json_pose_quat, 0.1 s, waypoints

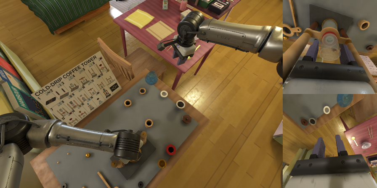R 600 -295 334, 0 0 -100, 99 14 0, 33. L 280 13 218, 1 0 -100, 55 -83 0, 61. Base. Head -15 63. Camera 221 -16 838, 43 -11 -89, -25 -97 0
{"right": {"position": [0.600, -0.295, 0.334], "rotation": [0.000, -0.657, -0.754, -0.001], "gripper": 0.033}, "left": {"position": [0.280, 0.013, 0.218], "rotation": [0.000, -0.957, -0.289, -0.004], "gripper": 0.061}, "base": [0.000, 0.000, 0.000], "head": [-0.255, 1.105]}

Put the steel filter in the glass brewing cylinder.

{"right": {"position": [0.598, -0.295, 0.329], "rotation": [0.000, -0.659, -0.752, 0.000], "gripper": 0.069}, "left": {"position": [0.280, 0.013, 0.224], "rotation": [-0.001, -0.957, -0.289, -0.004]}, "head": [-0.252, 1.105]}
